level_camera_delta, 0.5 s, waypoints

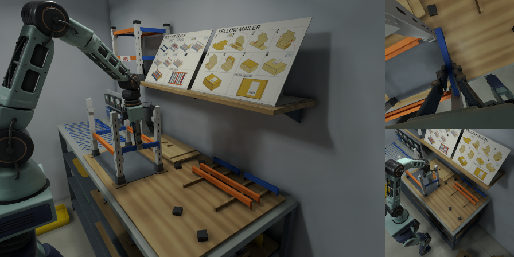R -242 381 949, 6 100 3, 48 0 -88, 13. Base. Camera 568, 0 30 95, 100 -1 0

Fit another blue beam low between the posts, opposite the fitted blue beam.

R488500507500491500487 B500500500
